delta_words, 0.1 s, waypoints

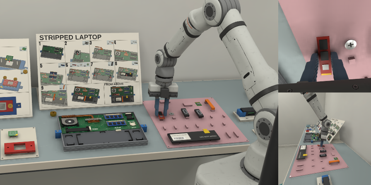R 163 904 1607, 1 99 -16, 99 1 11, 23. Base. Camera 923, 4 46 89, 100 -8 0

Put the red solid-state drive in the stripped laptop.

R up 1 near 1 close 23 B500500500
